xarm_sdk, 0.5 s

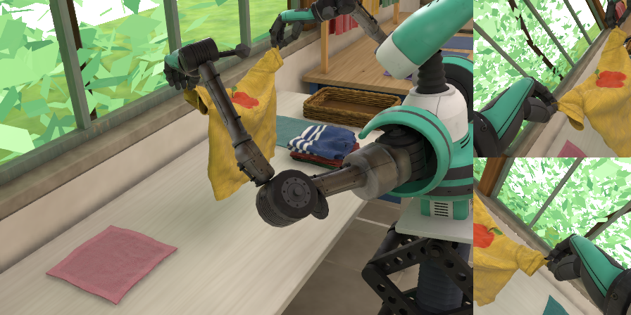R 508 -94 468, 43 12 -89, 86 25 45, 0, tips 15 46 121, 20 58 125, 4 55 124, -13 51 122, -27 54 109. L 533 301 473, 37 -29 -88, -69 55 -47, 0, tips 16 -45 122, 19 -59 126, 3 -54 124, -13 -50 122, -27 -52 110. Base. Camera -233 1239 880, 51 -74 -45, -84 -54 -7
right.set_servo_cartesian([508.1, -93.9, 468.3, 153.3, 0.3, 106.0])
right.set_gripper_position(0)
right.move_thumb(14.8, 46.1, 121.0)
right.move_index(20.5, 58.3, 125.4)
right.move_middle(3.6, 54.8, 124.3)
right.move_ring(-12.8, 51.0, 121.5)
right.move_little(-27.4, 53.7, 109.4)
left.set_servo_cartesian([533.4, 300.8, 473.0, -151.9, 0.2, -128.6])
left.set_gripper_position(0)
left.move_thumb(15.7, -45.3, 121.9)
left.move_index(18.6, -59.1, 126.0)
left.move_middle(3.4, -53.7, 124.1)
left.move_ring(-12.7, -50.1, 121.6)
left.move_little(-27.5, -52.1, 109.6)
base.move(0.0, 0.0, 0.0)

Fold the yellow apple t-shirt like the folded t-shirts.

right.set_servo_cartesian([457.6, -125.0, 460.0, 157.2, 0.3, 114.2])
right.move_thumb(17.9, 65.0, 111.1)
right.move_index(19.8, 41.8, 118.8)
right.move_middle(4.2, 48.1, 121.3)
right.move_little(-27.4, 53.9, 109.4)
left.set_servo_cartesian([595.8, 246.1, 464.4, -150.3, 0.2, -128.7])
left.move_thumb(19.1, -67.0, 111.0)
left.move_index(19.5, -39.5, 118.0)
left.move_middle(4.4, -48.1, 121.3)
left.move_ring(-12.7, -50.6, 121.6)
left.move_little(-27.4, -52.9, 109.6)
base.move(0.1, -0.3, 0.0)
